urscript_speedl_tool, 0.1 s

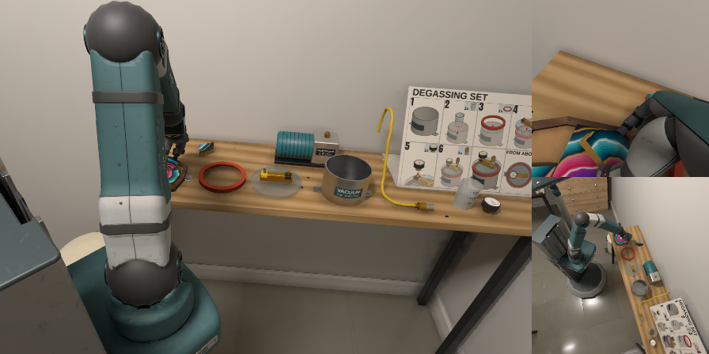R -259 577 844, -33 94 -6, 34 18 92, 29, tips 15 17 125, 15 77 125, 6 44 74. Camera 610, 3 59 80, 100 -6 0

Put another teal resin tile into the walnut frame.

speedl(in_tool([0.000, 0.000, 0.000, 0.00, 0.00, 0.00]), a=5)
rq_move(215)
set_thumb([-0.001, 0.051, -0.009])
set_index([0.008, -0.047, -0.009])
set_middle([0.000, 0.000, -0.019])
